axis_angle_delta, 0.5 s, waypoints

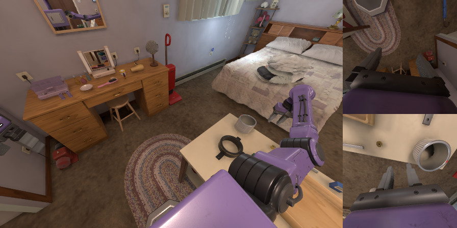R 165 -827 933, 0 0 -100, 89 46 0, 36. L 509 271 1149, 0 0 -100, 45 89 0, 94. Base. Head -32 47. Camera 119 -42 1483, 58 -36 -73, -53 -85 0

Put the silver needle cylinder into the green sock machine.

right position: -0.3 -0.1 0.0; rotation: 0.19 -0.98 -0.02 0.1
left position: 0.0 -0.2 0.1; rotation: 0.86 -0.49 -0.14 0.1
base: 0.4 0.0 4.4
